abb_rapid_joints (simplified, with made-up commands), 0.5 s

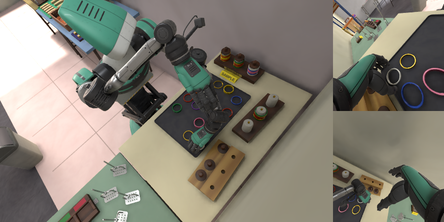R joints 133 6 -76 52 -106 102 -128, 586 -17 472, 0 0 -100, 99 -17 0, 96, tips 15 -12 123, 21 106 124, 4 106 125, -13 107 122, -28 104 102. L joints 87 10 -80 51 111 -77 -75, 565 -36 42, 0 1 -100, 35 94 0, 69, tips 15 -4 124, 22 -89 125, 4 -89 125, -13 -89 122, -27 -89 109. Torso joints 203. Base. Camera 816 -288 985, -46 26 -85, 73 66 -20
T_ROB_R: MoveAbsJ [133.1,5.9,-76.1,51.8,-105.7,102.4,-128.2], v10, fine, tool0;
T_ROB_R: g_MoveTo 96.0;
T_ROB_R: Set_thumb [15.0,-12.0,123.1];
T_ROB_R: Set_index [21.1,105.6,124.2];
T_ROB_R: Set_middle [4.0,106.3,125.3];
T_ROB_R: Set_ring [-12.5,106.7,121.6];
T_ROB_R: Set_little [-28.1,104.4,102.2];
T_ROB_L: MoveAbsJ [87.2,10.2,-80.0,51.2,110.7,-76.9,-75.3], v10, fine, tool0;
T_ROB_L: g_MoveTo 69.4;
T_ROB_L: Set_thumb [14.9,-4.5,124.0];
T_ROB_L: Set_index [21.5,-89.0,125.0];
T_ROB_L: Set_middle [3.9,-88.8,125.1];
T_ROB_L: Set_ring [-12.7,-89.5,121.7];
T_ROB_L: Set_little [-27.0,-88.9,109.2];
Set_torso [202.7];
Set_base [0.0,0.0,0.0];

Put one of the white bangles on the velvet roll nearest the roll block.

T_ROB_L: MoveAbsJ [85.2,9.1,-79.8,48.9,110.2,-76.2,-77.2], v40, fine, tool0;
T_ROB_L: g_MoveTo 55.6;
T_ROB_L: Set_thumb [14.9,-12.5,124.0];
T_ROB_L: Set_index [20.7,-80.8,125.0];
T_ROB_L: Set_middle [3.9,-82.4,125.1];
T_ROB_L: Set_ring [-12.7,-83.3,121.7];
T_ROB_L: Set_little [-27.0,-86.9,109.2];
Set_base [-0.1,0.2,0.0];
